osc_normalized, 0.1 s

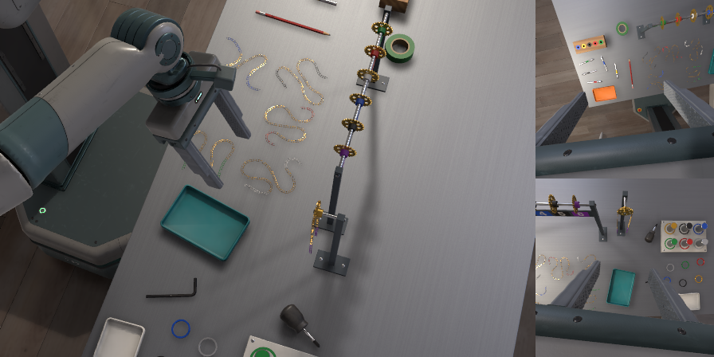R 574 -231 1203, 36 -5 -93, -9 -100 2, 81. L 593 278 1376, 0 0 -100, 0 -100 0, 128. Camera 819 -630 2207, -16 35 -92, 93 36 -2

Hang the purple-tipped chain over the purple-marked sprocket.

[0.092, 0.002, -0.102, 0.000, -0.082, -0.012, -0.16, 0.000, 0.000, 0.000, 0.000, 0.000, 0.000, -1.00]
